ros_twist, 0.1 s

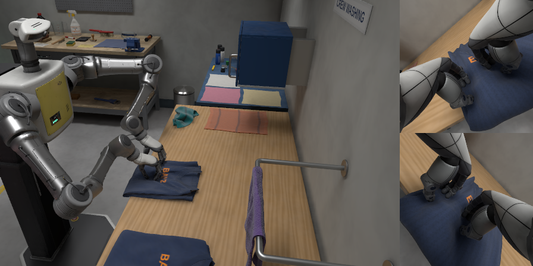R 514 4 820, 4 0 -100, 94 34 4, 22, tips 16 33 133, 25 72 135, 6 71 135, -11 66 132. L 504 101 825, -2 -1 -100, -100 2 2, 30, tips 15 -27 134, 25 -73 135, 6 -73 135, -11 -74 131. Base. Camera 885 -1125 1749, -11 85 -51, 99 13 1

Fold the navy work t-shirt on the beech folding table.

right_twist: {linear: {x: -0.001, y: 0.003, z: 0.009}, angular: {x: 0.00, y: 0.00, z: 0.00}}
right_gripper: {position: 0.025}
right_thumb: {thumb_x: 0.000, thumb_y: 0.000, thumb_z: 0.000}
right_index: {index_x: 0.000, index_y: 0.000, index_z: 0.000}
right_middle: {middle_x: 0.000, middle_y: 0.000, middle_z: 0.000}
right_ring: {ring_x: 0.000, ring_y: 0.000, ring_z: 0.000}
left_twist: {linear: {x: -0.003, y: 0.000, z: 0.008}, angular: {x: 0.00, y: 0.00, z: 0.00}}
left_gripper: {position: 0.026}
left_thumb: {thumb_x: 0.000, thumb_y: -0.032, thumb_z: -0.005}
left_index: {index_x: 0.000, index_y: 0.000, index_z: 0.000}
left_middle: {middle_x: 0.000, middle_y: 0.013, middle_z: -0.006}
left_ring: {ring_x: 0.000, ring_y: 0.032, ring_z: 0.000}
cmd_vel: {linear: {x: 0.000, y: 0.000}, angular: {z: 0.00}}
